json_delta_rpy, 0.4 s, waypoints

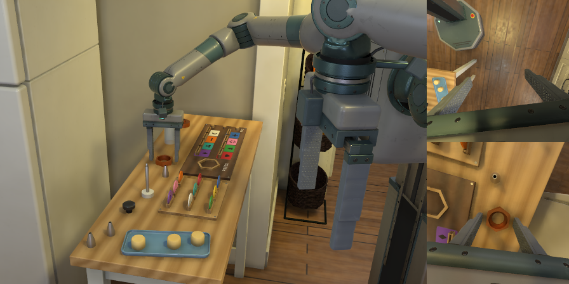R 547 -495 822, 0 0 -100, 98 -18 0, 74. L 352 433 1214, 0 0 -100, 0 100 0, 128. Base. Camera 564 932 1548, -12 -90 -42, -99 11 3

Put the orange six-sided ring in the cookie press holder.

{"right": {"position": {"x": -0.2, "y": 0.3, "z": 0.0}, "rotation": {"roll": 0.0, "pitch": 0.2, "yaw": 0.0}, "grip": 0.34}, "left": {"position": {"x": 0.0, "y": 0.2, "z": -0.1}}, "base": {"forward": 0.0, "left": 0.1, "turn_left": 0.0}}
